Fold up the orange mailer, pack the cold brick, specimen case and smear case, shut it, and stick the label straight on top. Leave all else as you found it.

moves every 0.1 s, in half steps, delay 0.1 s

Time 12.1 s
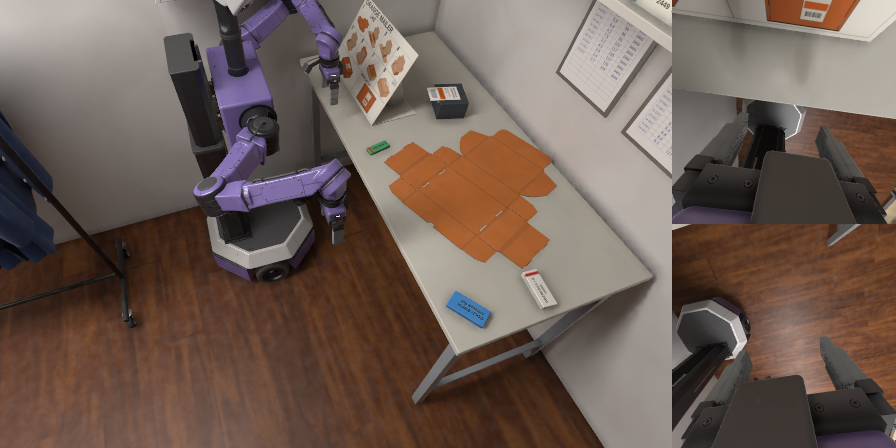C555 R500751420500600500531500405094e421723426 L496751568500600500531500405094e462699645

hold
R500496500 L500496500
R500486500e500488500 L500488500e500488500
R500472500e500472500 L500472500e500472500
R500456500e500456500 L500456500e500456500
R498442501e500444500 L498442501e500444500
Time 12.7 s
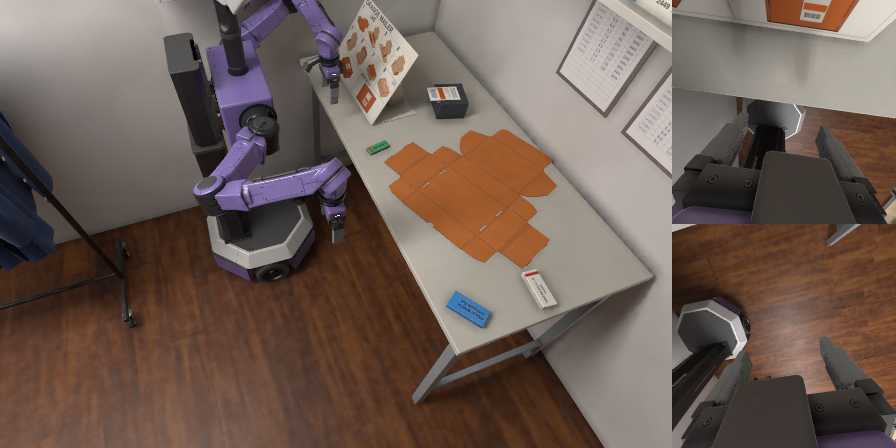C555 R500748420500600500531500405094e421719426 L496748568500600500531500405094e462696645

R498432501e500436500 L498432501e497438499
R500434500e500436500 L500434500e497438499
R500438500e500440500 L500438500e499442498
R499502498 L499500498500500500500
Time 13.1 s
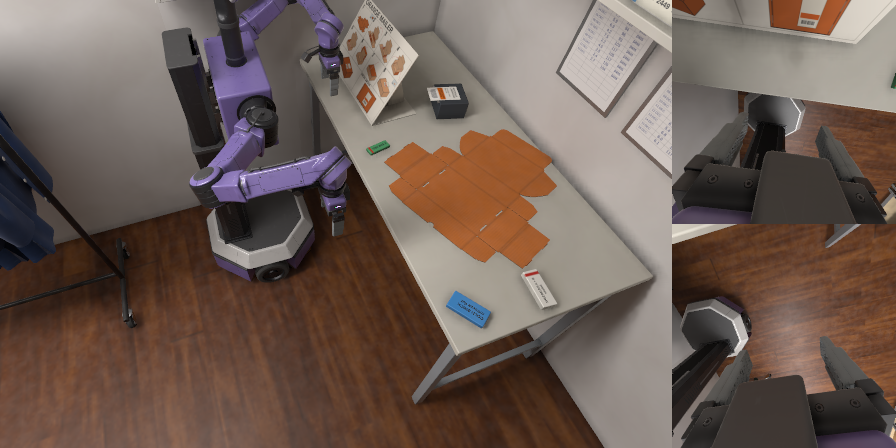C555 R500739420500600500531500405094e421712426 L496740569500600500531500405094e462690645

hold
hold
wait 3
E510498
E530495
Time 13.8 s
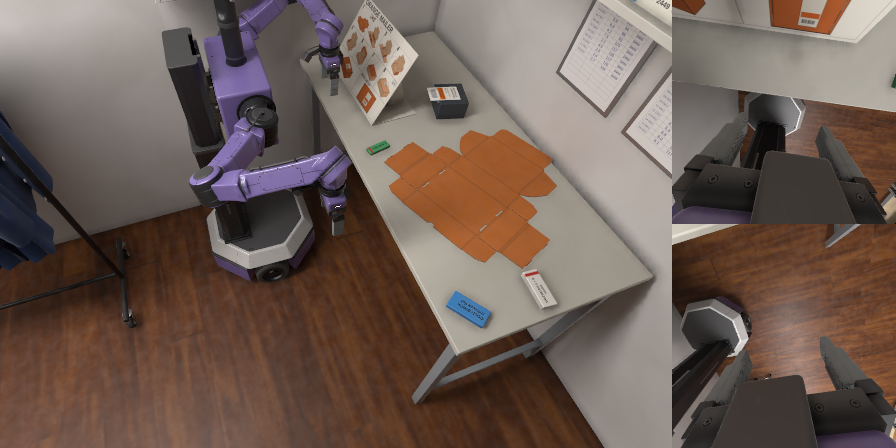C555 R500740420500600500531500405094e421712426 L496740568499600500531500405094e462690645

E558491
E590486
E619481
E644477
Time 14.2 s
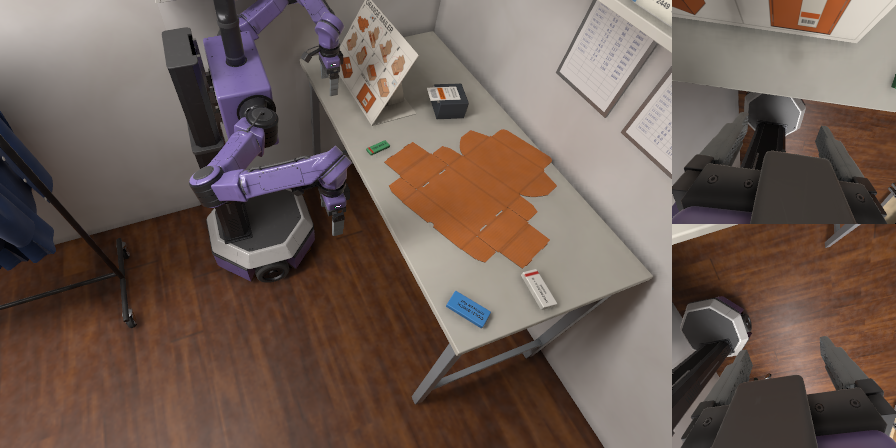C555 R500740420500600500531500405094e421712426 L496740568499600500531500405094e462690645

E663474
E675472
E679472
E675473
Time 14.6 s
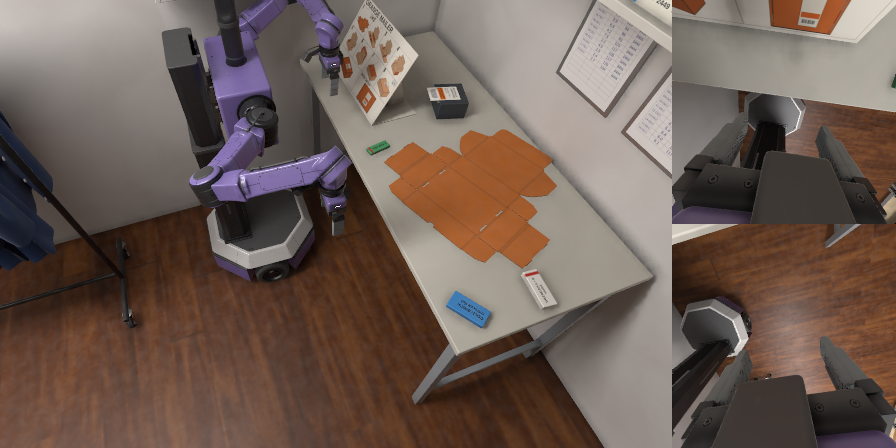C555 R500740420500600500531500405094e421712426 L496740568499600500531500405094e462690645

E663474
E644477
E618481
E588486
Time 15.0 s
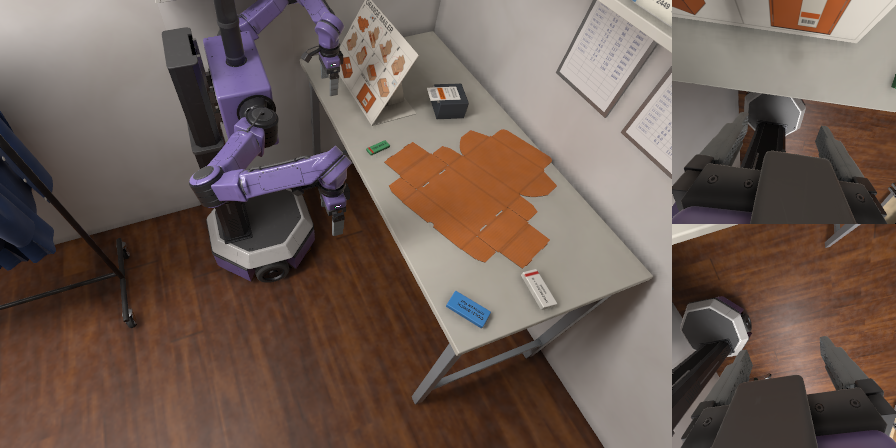C555 R500740420500600500531500405094e421712426 L496740568499600500531500405094e462690645

E554492
hold
hold
hold
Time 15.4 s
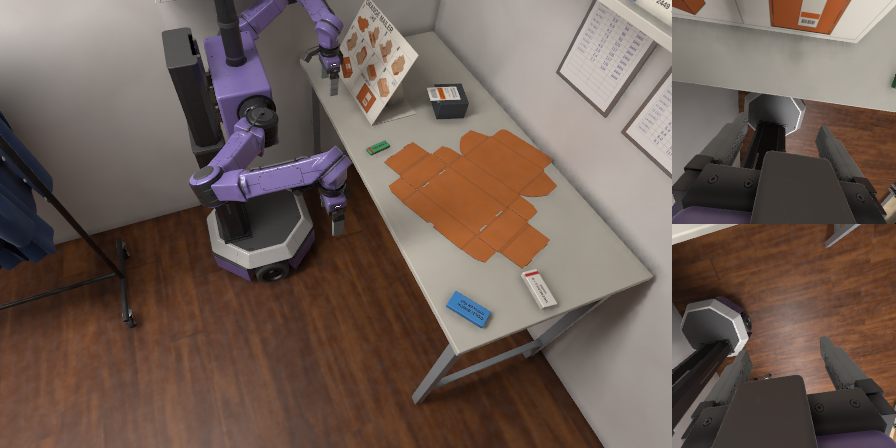C555 R500740420500600500531500405094e421712426 L496740568499600500531500405094e462690645

hold
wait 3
R500508500e500508500 L500508500e500508500
R500522500e500522500 L500522500e500522500
R501536502e500536500 L500536500e500536500
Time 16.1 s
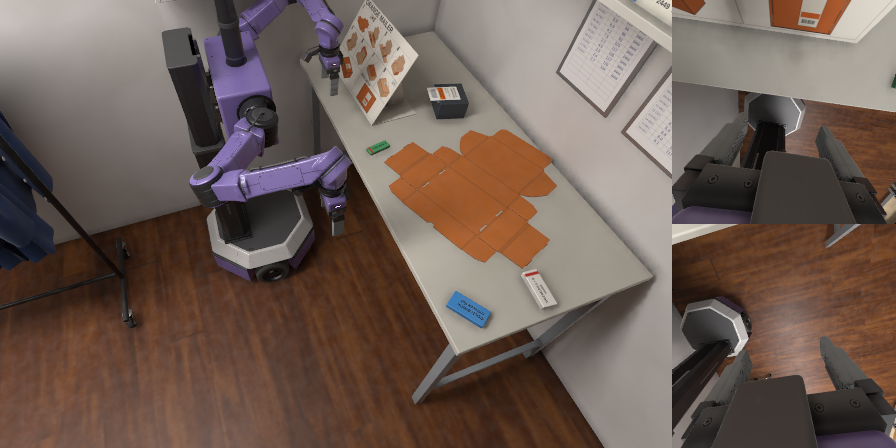C555 R500740420500600500531500405094e421712426 L496741568499600500531500405094e462690645

R501538502e500540500 L500538500e500540500
R501526502 L500528500
hold
hold
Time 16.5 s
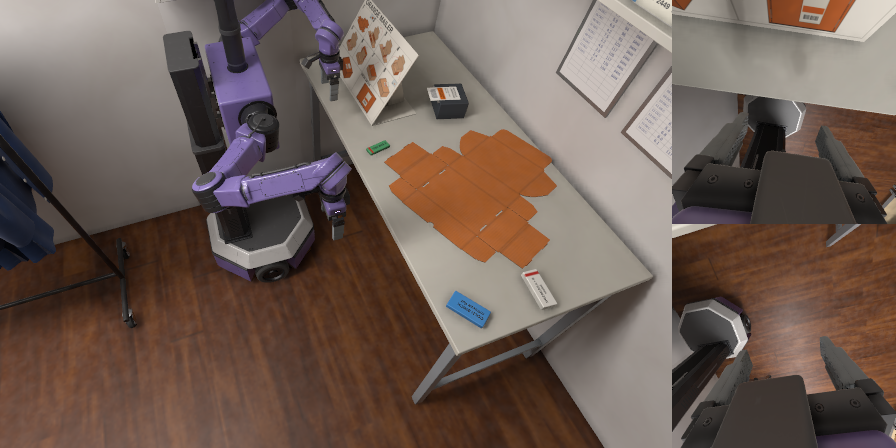C555 R500746420500600500531500405094e421718426 L496746568499600500531500405094e462695645

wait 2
E497500
E485502
E465505
E439509
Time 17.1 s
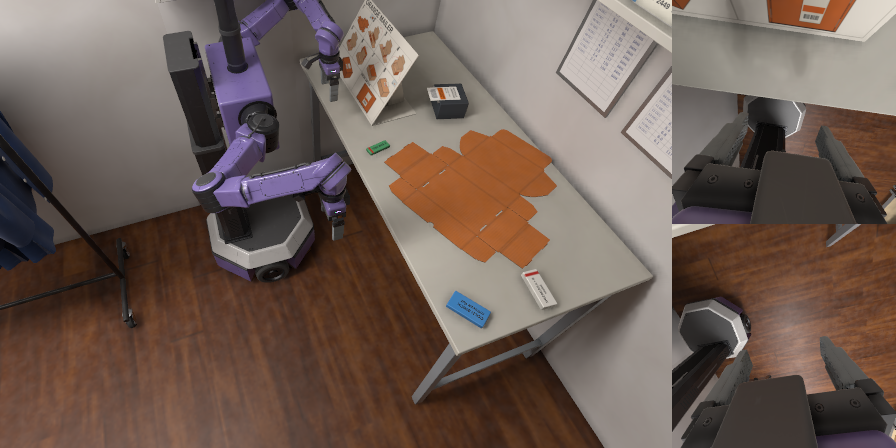C555 R500746420500600500531500405094e421718426 L496746568499600500531500405094e462696645

E411512
E385516
E362519
E343522
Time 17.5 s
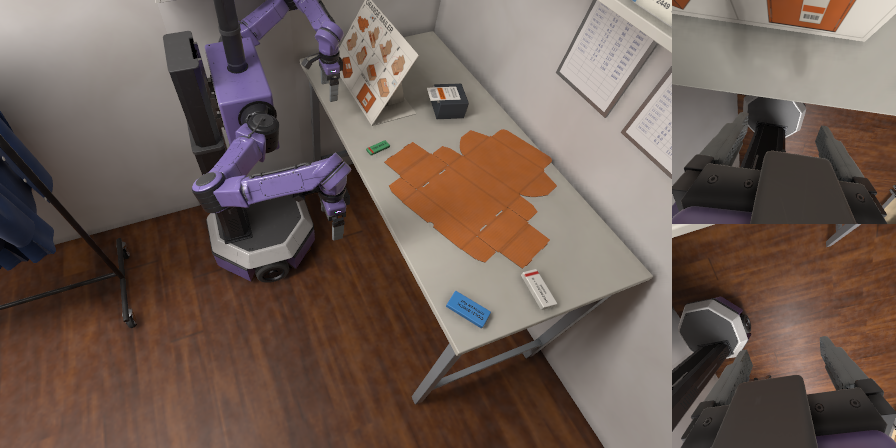C555 R500746420500600500531500405094e421718426 L496746568499600500531500405094e462696645

E328525
E316526
E310527
E309527
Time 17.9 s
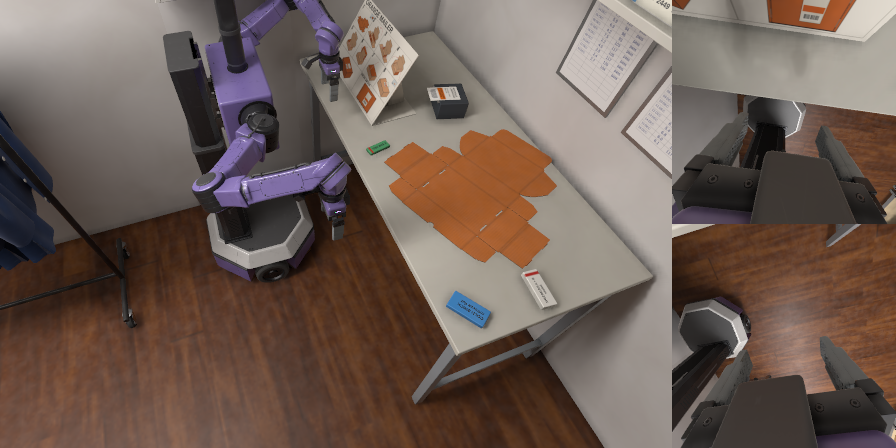C555 R500746420500600500531500405094e421718426 L496746568499600500531500405094e462696645

E313527
E322525
E335523
E352521
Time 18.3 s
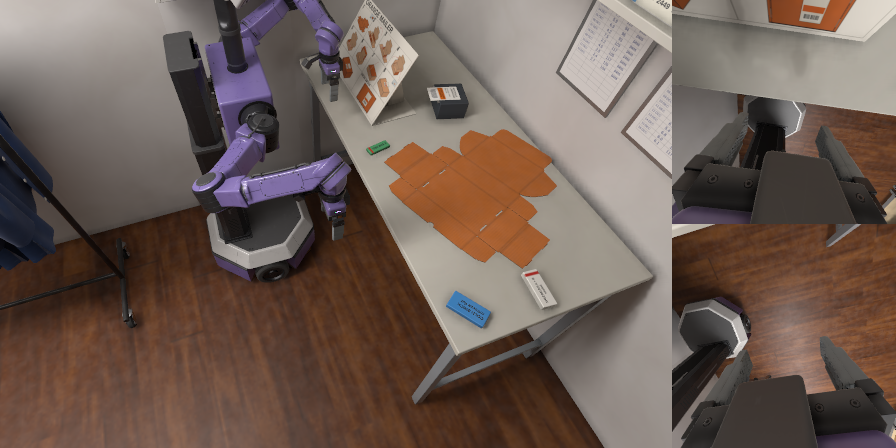C555 R500746420500600500531500405094e421718426 L496746568499600500531500405094e462696645

E374518
E399515
E426511
E455506
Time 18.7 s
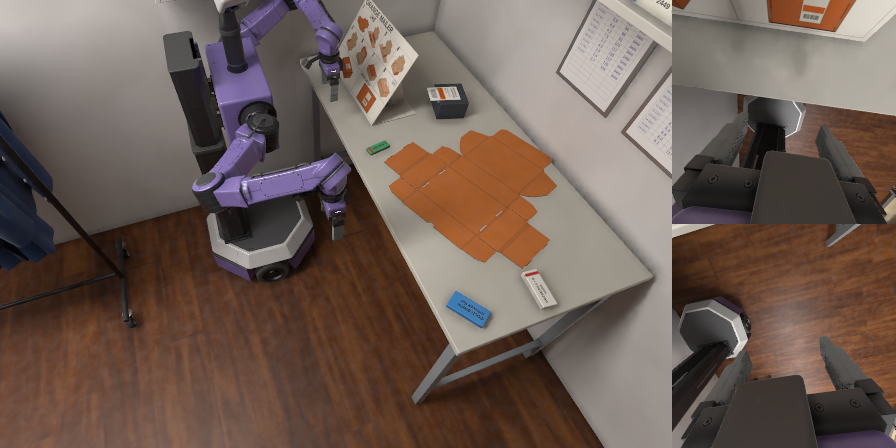C555 R500746420500600500531500405094e421718426 L496746568499600500531500405094e462696645

hold
hold
hold
hold
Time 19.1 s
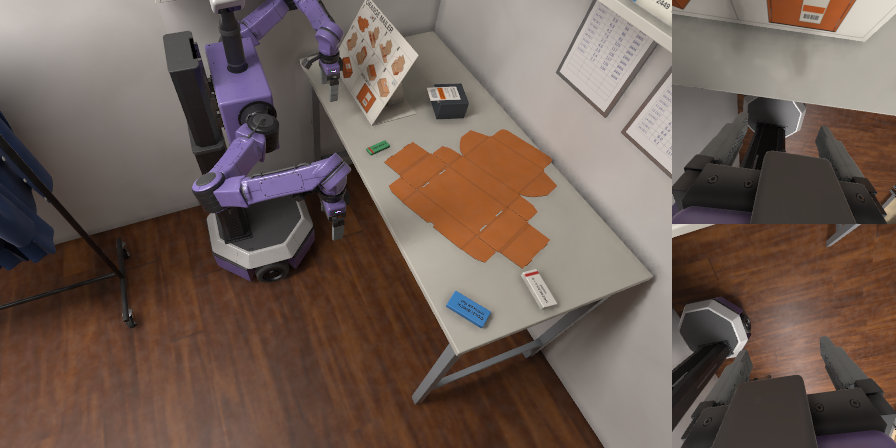C555 R500746420500600500531500405094e421718426 L496746568499600500531500405094e462696645

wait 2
E501500
E512500
E535500
E567499
E600498
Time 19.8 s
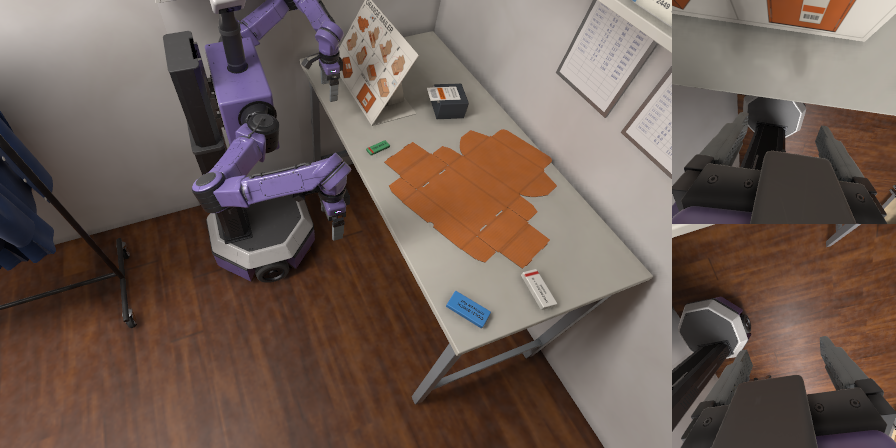C555 R500746420500600500531500405094e421718426 L496746568499600500531500405094e462696645

E630497
E652496
E665496
E668496
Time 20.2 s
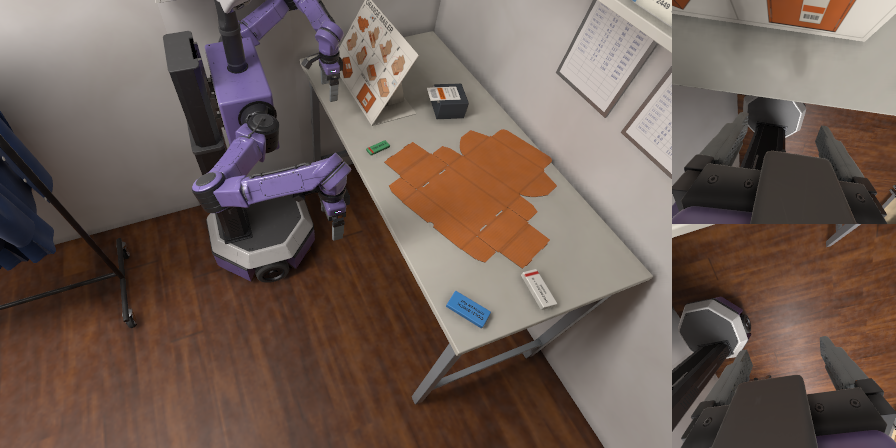C555 R500746420500600500531500405094e421718426 L496746568499600500531500405094e462696645

E661496
E645496
E620497
E588498
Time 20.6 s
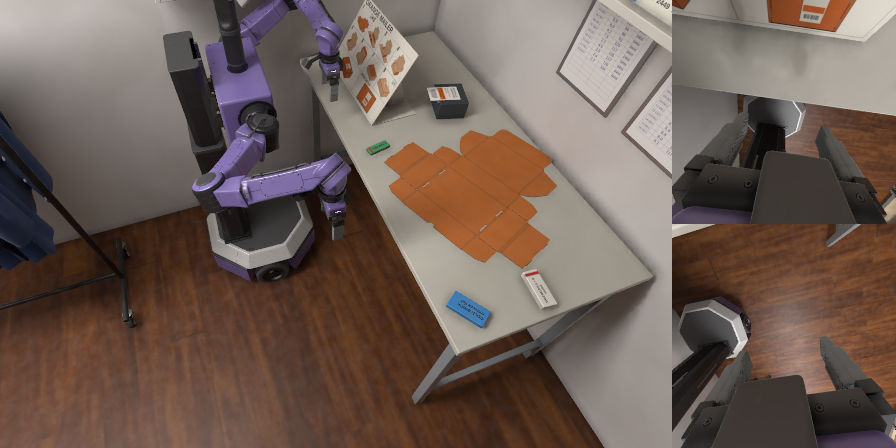C555 R500746420500600500531500405094e421718426 L496746568499600500531500405094e462696645

hold
hold
hold
hold
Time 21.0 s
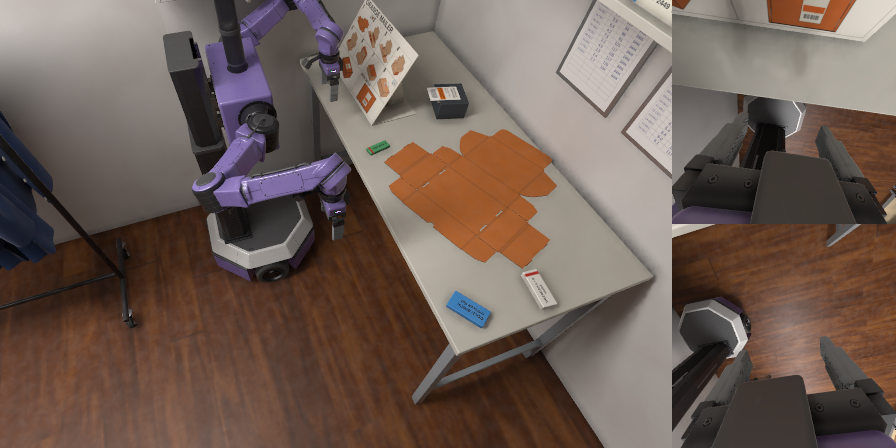C555 R500746420500600500531500405094e421718426 L496746568499600500531500405094e462696645

hold
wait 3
B501500496
B502500489
B503500480
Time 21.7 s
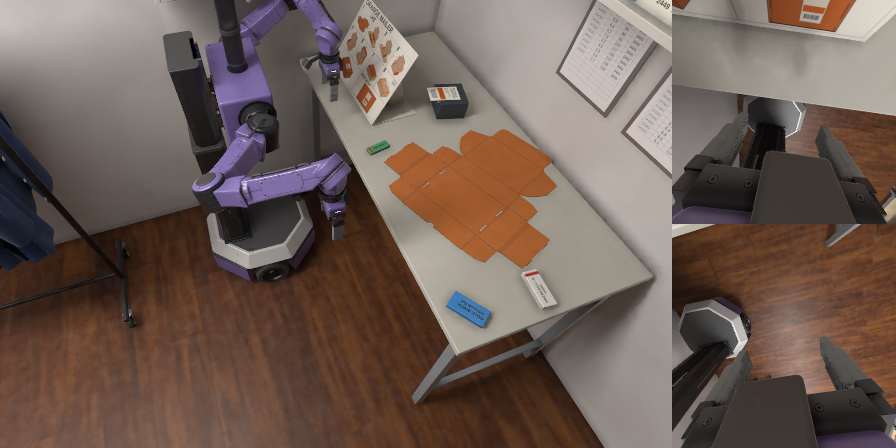C555 R499746420500600500531500405094e420718426 L496746568499600500531500405094e463696644

R499502498 B505500471
B507500464
B508500456
R500500500 B509500450
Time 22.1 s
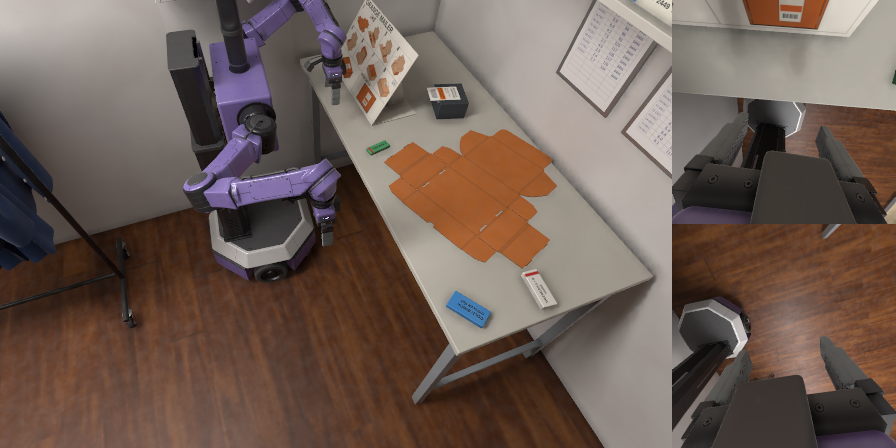C555 R492746414500600500524500403094e414719426 L499746562499600500524500403094e471696641

R498498500 B510499443
B511499437
R498500500 L500500498 B512499430
B514499426
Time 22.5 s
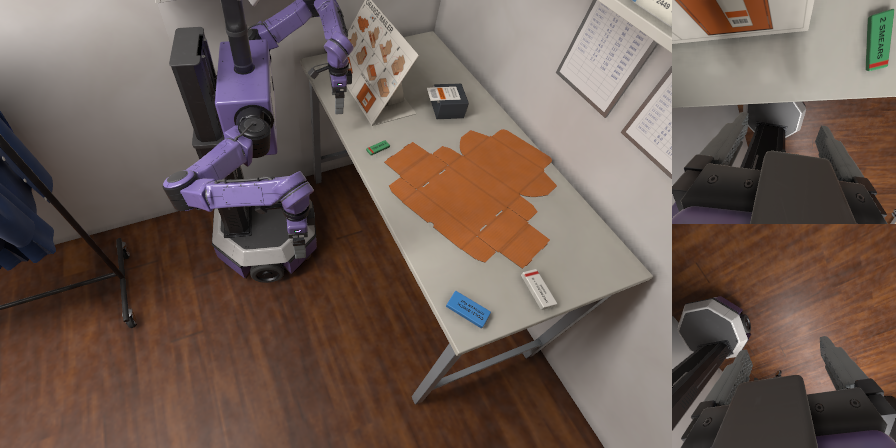C555 R475746404500600500509500400094e399719428 L504746550499600500509500400094e488696632

R498500500 B515499421
B515499417
B515499414
B516499411
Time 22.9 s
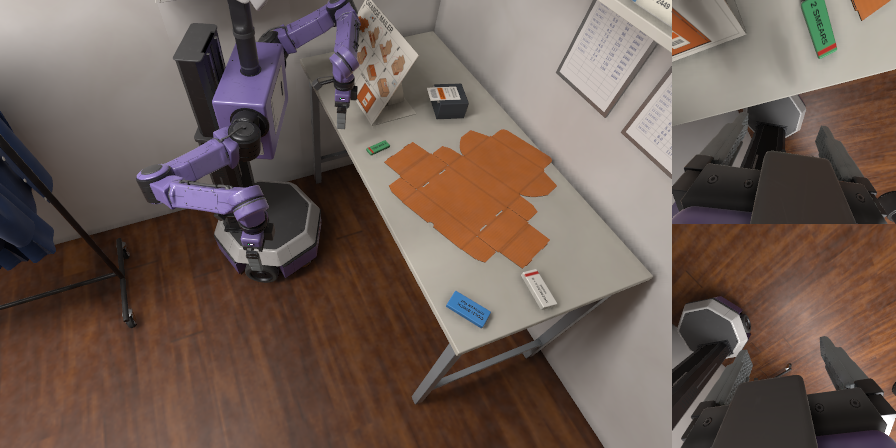C555 R448746395500600500488500401094e379719434 L508747530499600500488500401094e510696614

B517499409
R500500500 B517498408
B517498408
B516498408
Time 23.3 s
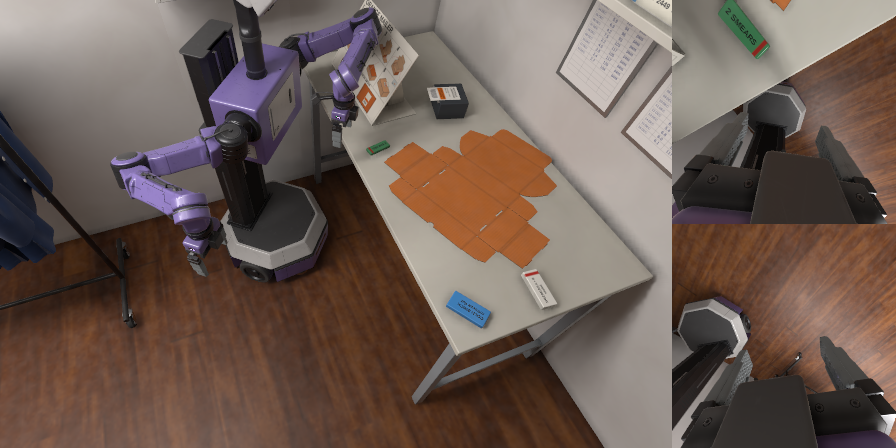C555 R412746391500600500461500408094e354719450 L507747505499600500461500408094e534696581

B516498410
B516498411
B516498414
B515499417
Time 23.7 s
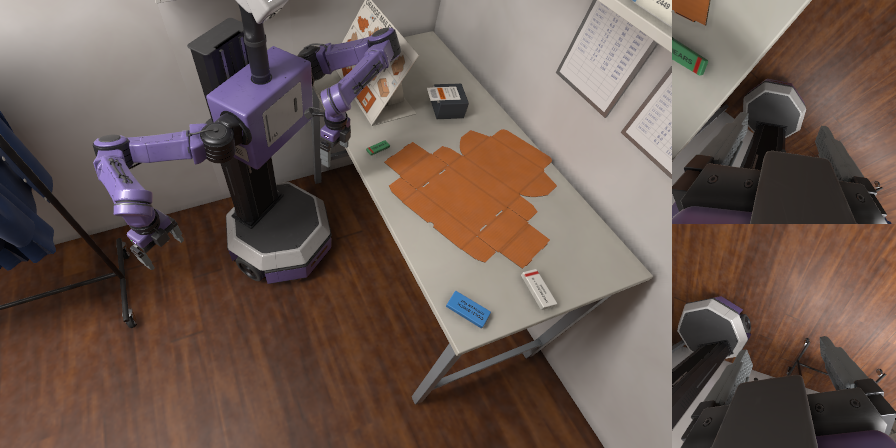C555 R383746396500600500442500419094e342719463 L501746486500600501442500419094e543696558

B514499422
B513499426
B513499430
B512499435
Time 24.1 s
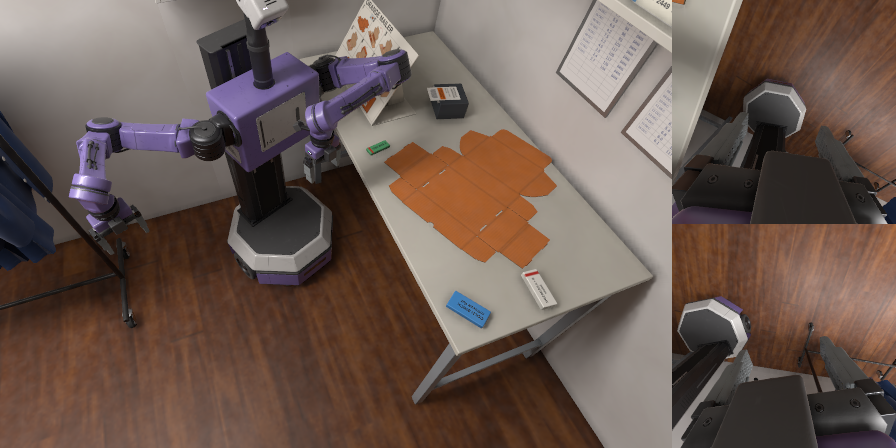C555 R356746406500600500425500434094e331719481 L491746468500600501425500434094e548696530

R501500498 B511499442
B509499449
B507499456
B506499463
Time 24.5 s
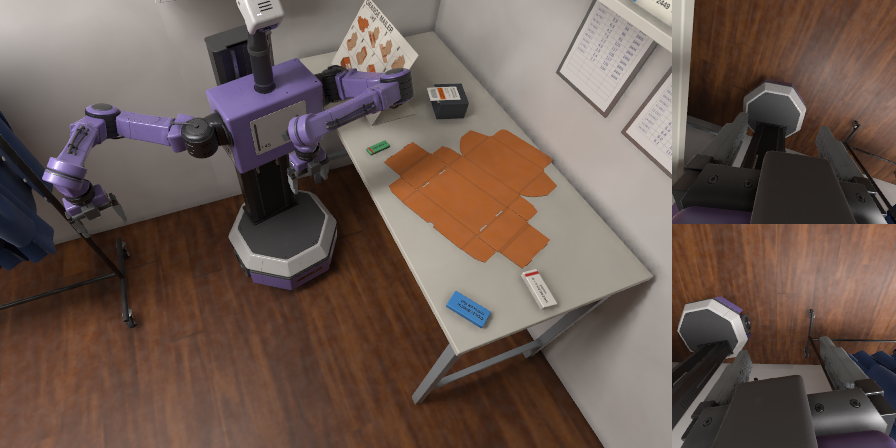C555 R338746418500600500415500447094e325719496 L481746456500600501415500447094e547696508

R502500501 B505499471
L502500501 B504499480
R503500499 B502499488
R503498499 L504500502 B502499495
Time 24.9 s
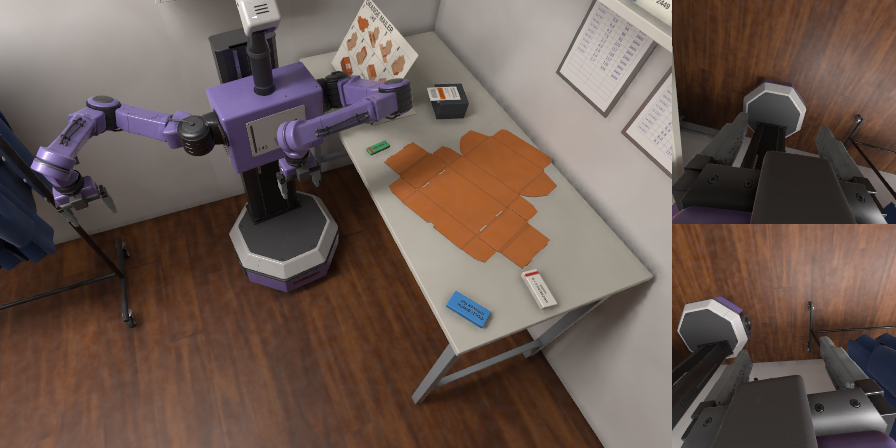C555 R329746425500600500411500454094e323719504 L475746451500600501411500454094e545696497

B505499498
B511499499
L501500498 B519499499
B527500501
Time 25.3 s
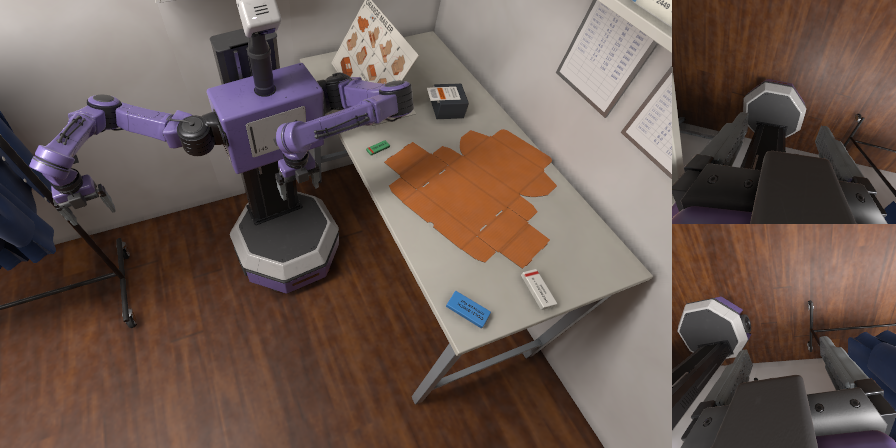C555 R329746425500600500410500456094e324718504 L475746450500600500410500456094e546696494

B535500503
B542500503
B549500500
B555500499
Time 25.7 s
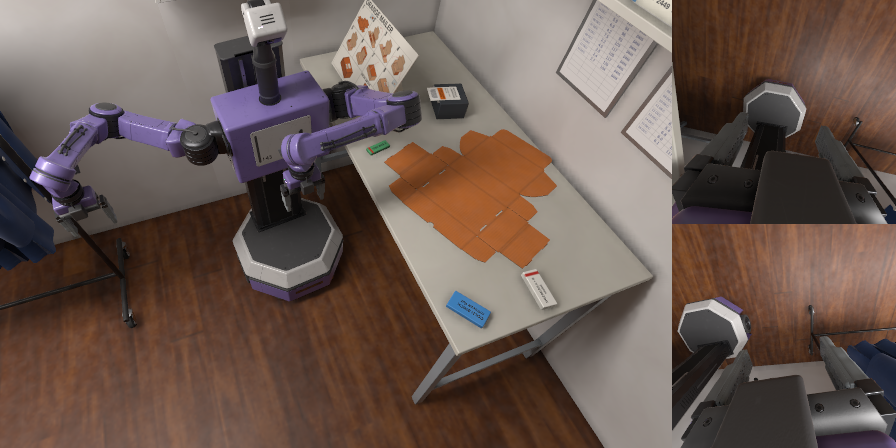C555 R334746414500600500410500456094e329719493 L480746438500600500410500456094e551696481

B560500499
B565500498
B569500498
B573500497
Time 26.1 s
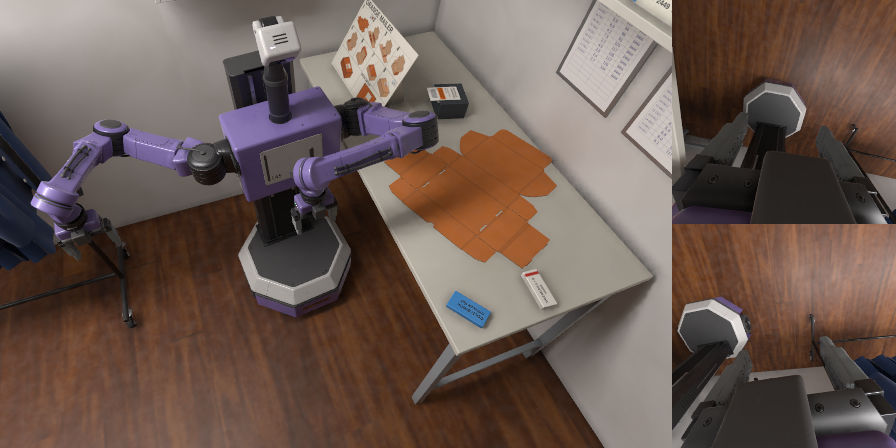C555 R344746391500600500410500457094e342718467 L491746413500600500410500457094e564696453

B576500496
B578500496
B579500495
B579500495
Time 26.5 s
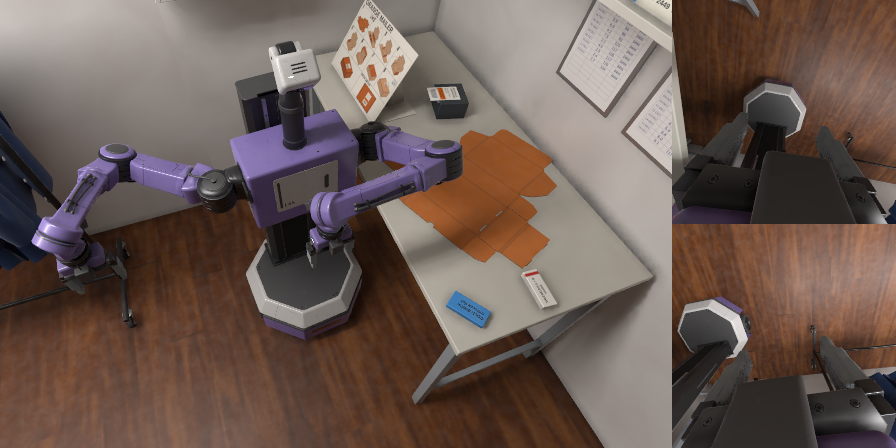C555 R354746369500600500409500458094e351718448 L501746389500600501409500458094e573696431

B579500495
B578500495
B576500495
B573500494
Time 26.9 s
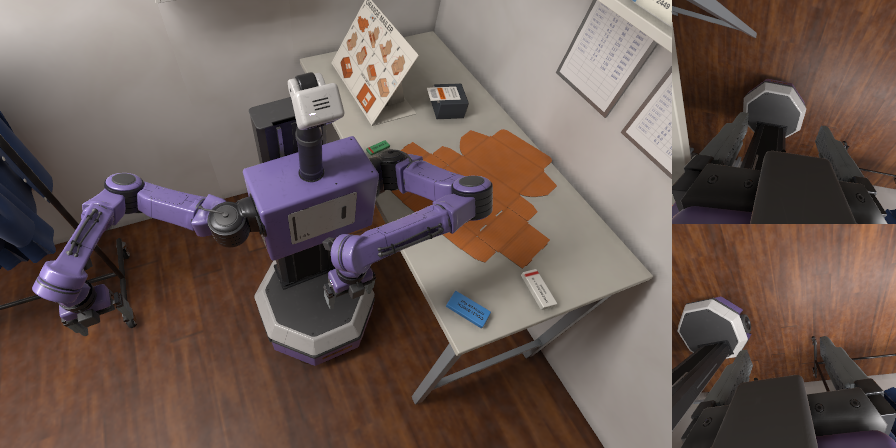C555 R367746338500600500408500460094e366718415 L514746356500600501408500460094e588696394

B569500494
B565500494
B561500495
B555500496
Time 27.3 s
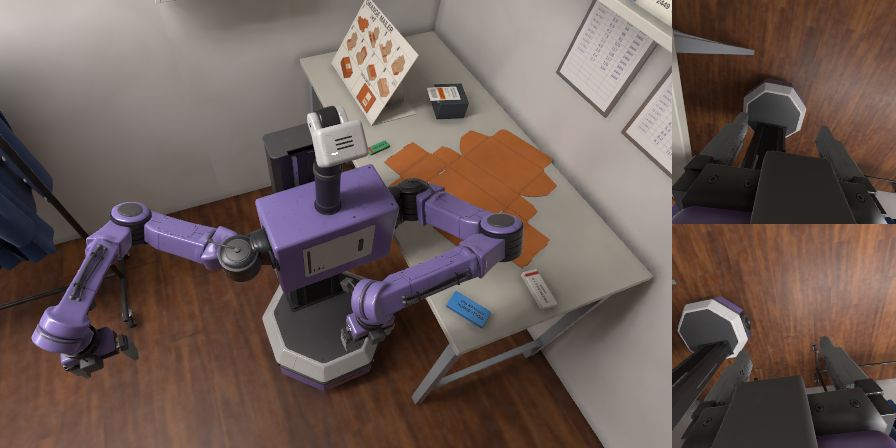C555 R375746318500600500408500461094e374718397 L523746334500600501408500461094e596696374

B549500496
B542500497
B535500497
B527500497
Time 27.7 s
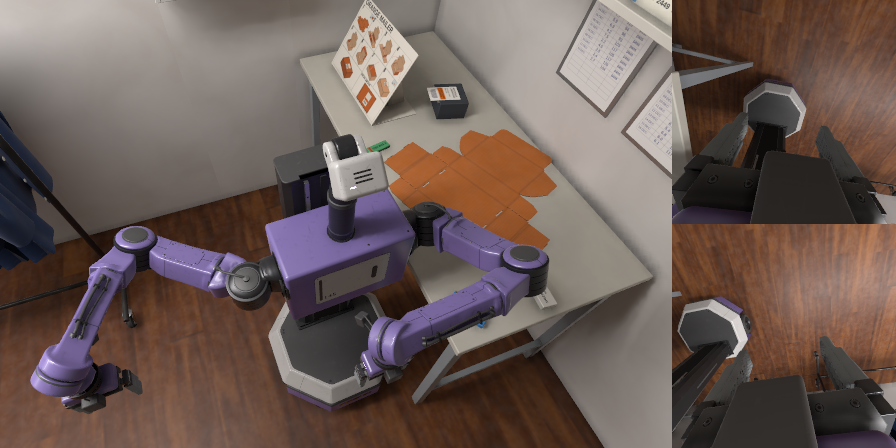C555 R382746300500600500408500462094e382718380 L530746315500600501408500462094e603696355

B520500498
B512500499
hold
B501500503
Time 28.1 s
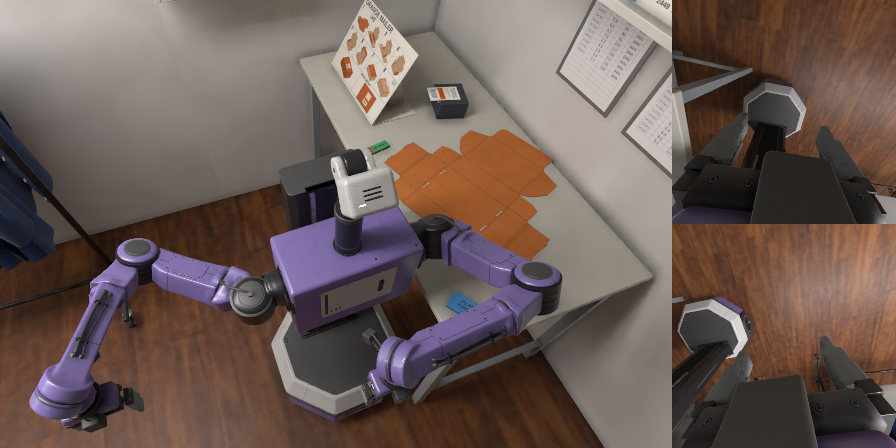C555 R385746292500600500407500462094e385718372 L532746306500600501407500462094e606696346

B500500509
B500500516
B500500523
R503500499 B500500529
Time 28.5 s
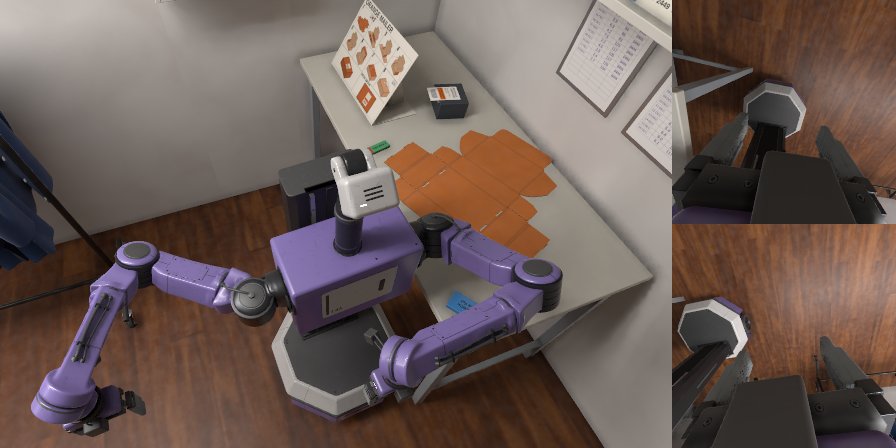C555 R387746290500600500408500460094e386718369 L534746307500600501408500460094e607696348

L502500501 B500500536
R503500499 B500500542
B500500548
B500500553
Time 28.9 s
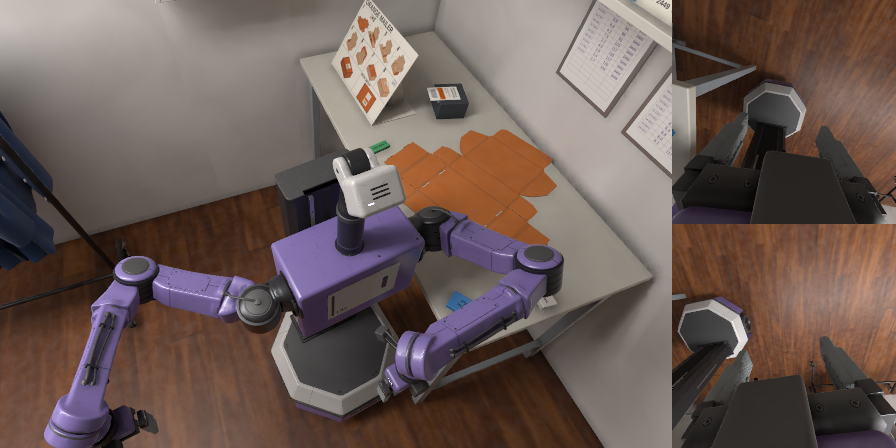C555 R397746279500600500412500452094e388718358 L542746310500600501412500452094e611696358

L502500501 B500500558
B500500563
R501500498 B500500568
B500500573
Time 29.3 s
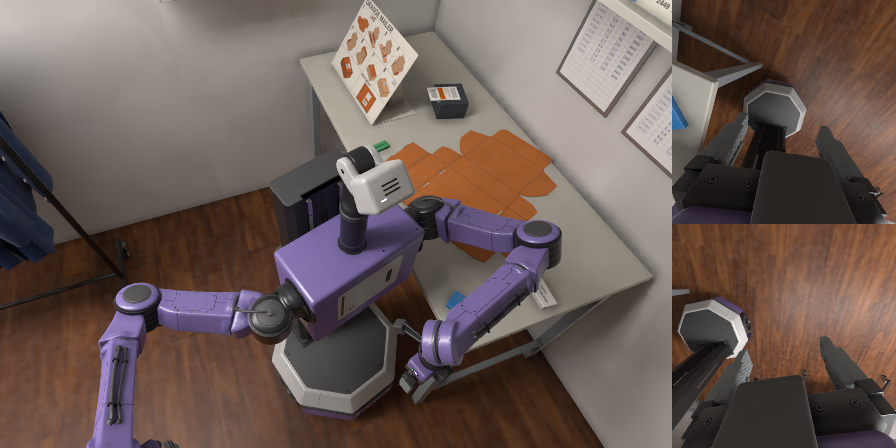C555 R416746264500600500421500439094e395718340 L554746317500600501421500439094e615696375

B500500577
B500500581
R501498501 B500500583
B500500586
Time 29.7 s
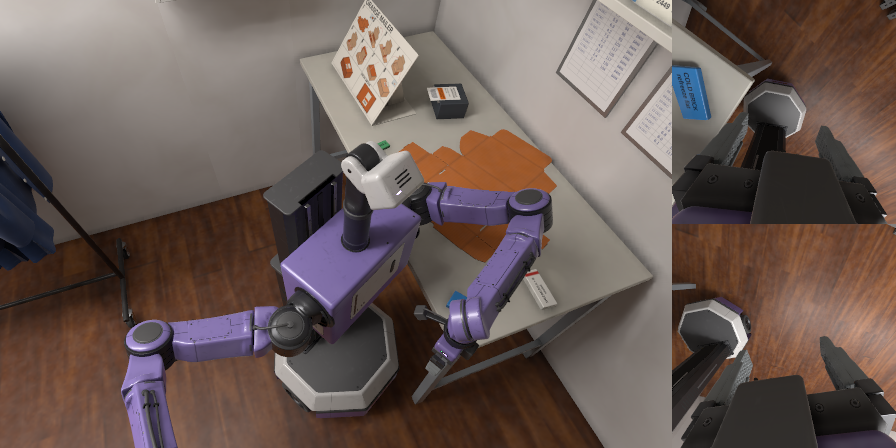C555 R445746248500600500435500424094e408718318 L569746329500600501435500424094e616696398

B500500589
B500500591
L501500502 B500500593
B500500594
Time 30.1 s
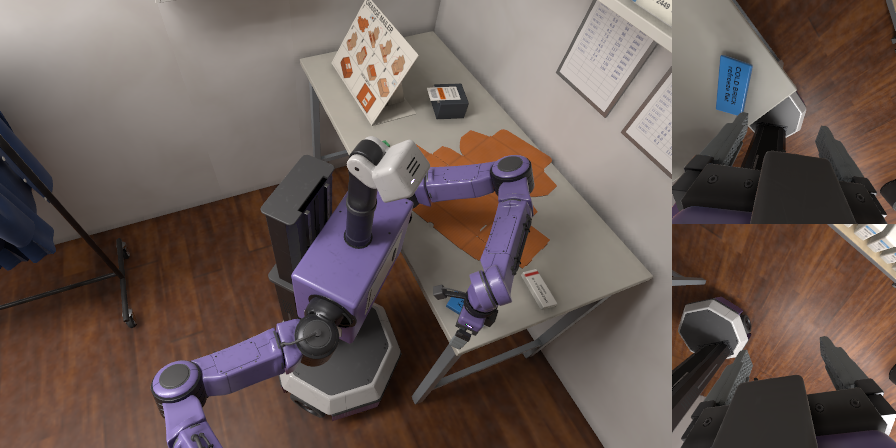C555 R481746238500600500456500410094e428718297 L582746346500600500456500410094e611696425

R500500500 B500500595
B500500594
B501500594
B501500593
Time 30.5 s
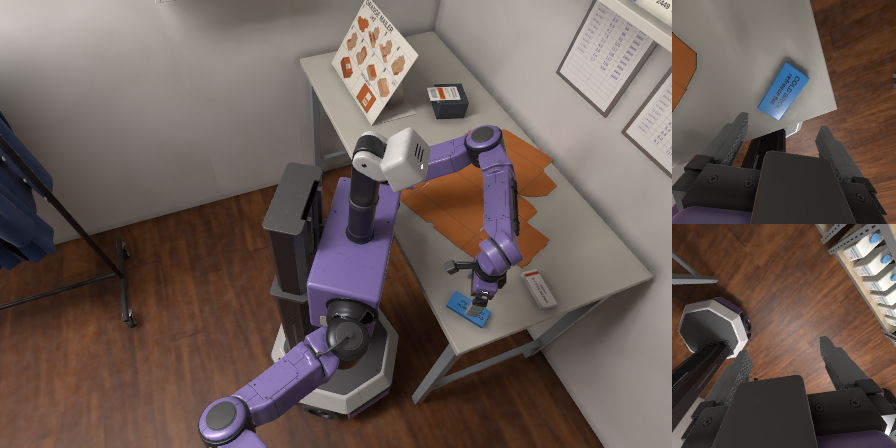C555 R521746237500600500480500402094e455718281 L591746368499600500480500402094e599696451

B500500592
B500500591
B500500589
B500500586
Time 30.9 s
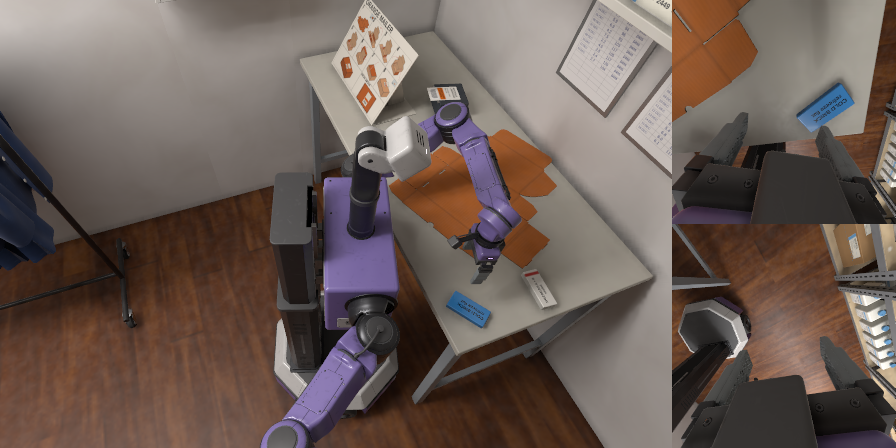C555 R560746246500600500505500400094e485718272 L594746390499600500506500400094e581696473

L500500500 B500500582
B500500579
B500500575
B500500571
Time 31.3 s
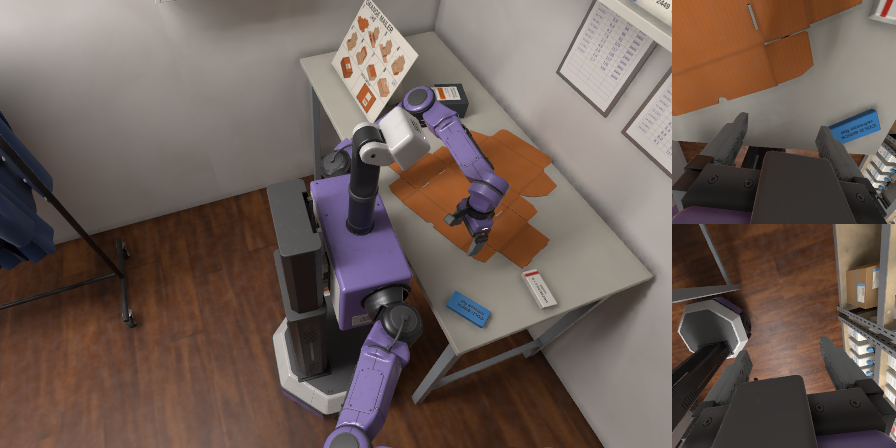C555 R592746262500600500528500404094e513718270 L592746411499600500528500404094e560696488

B500500567
B500500562
R498500499 B500500557
B500500551
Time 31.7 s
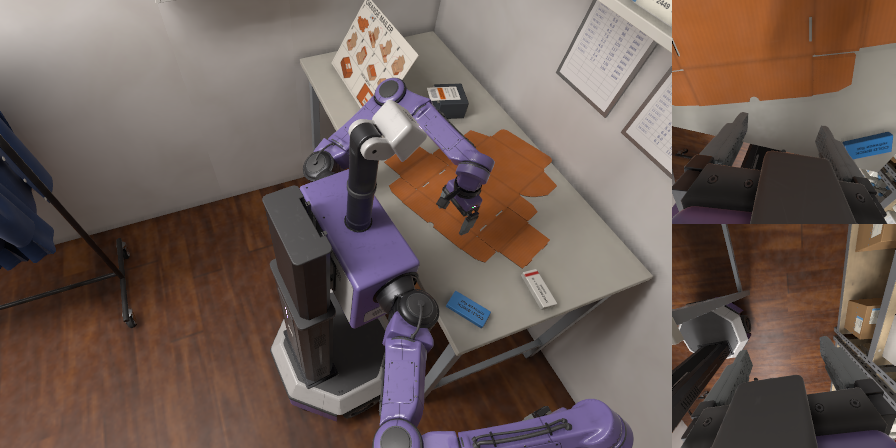C555 R615746281500600500546500411094e536718274 L587746427499600500546500411094e541696497

B500500545
L501500498 B500500539
B500500533
R498500499 B500500527
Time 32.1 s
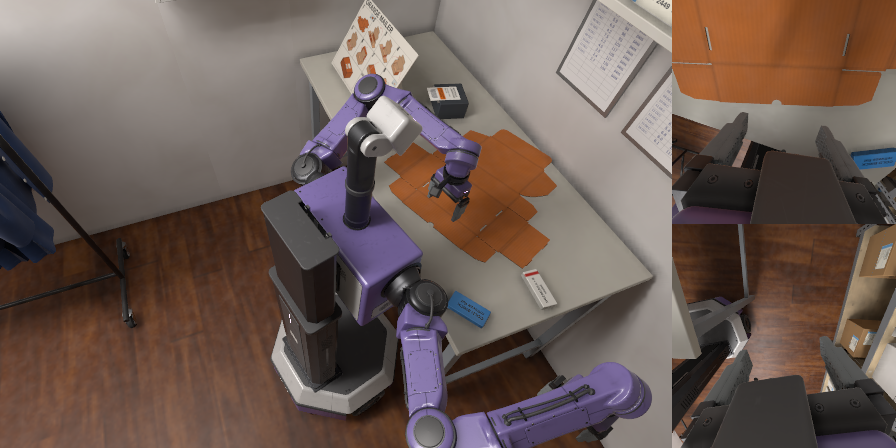C555 R628746296500600500557500418094e550718279 L582746437499600500557500418094e527696501

B500500520
B500500514
R498498496 B500500507
hold
